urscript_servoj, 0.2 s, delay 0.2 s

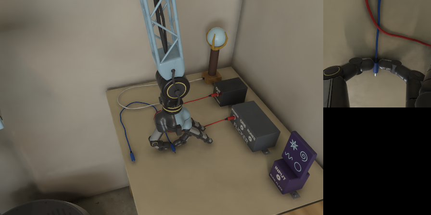R joints 15 56 0 114 1 9 -3, 606 -138 4, 2 0 -100, 98 -21 2, 8, tips 0 -18 158, 30 125 157, 0 13 161, -30 124 157. Torso joints 627. Base. Camera 258 -677 757, 37 65 -67, 86 -50 -1
servoj([0.2557, 0.9827, 0.0049, 1.9920, 0.0177, 0.1488, -0.0555])
rq_move(242)
set_thumb([0.000, -0.018, 0.158])
set_index([0.030, 0.125, 0.157])
set_middle([0.000, 0.013, 0.161])
set_ring([-0.030, 0.124, 0.157])
set_torso([0.627])
set_base([0.000, 0.000, 0.0000])

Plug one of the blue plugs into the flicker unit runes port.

servoj([0.3815, 0.9133, 0.0656, 2.0147, -0.0927, 0.1325, -0.2040])
rq_move(255)
set_thumb([0.000, 0.000, 0.146])
set_index([0.030, 0.114, 0.166])
set_middle([0.000, -0.017, 0.139])
set_ring([-0.030, 0.114, 0.165])
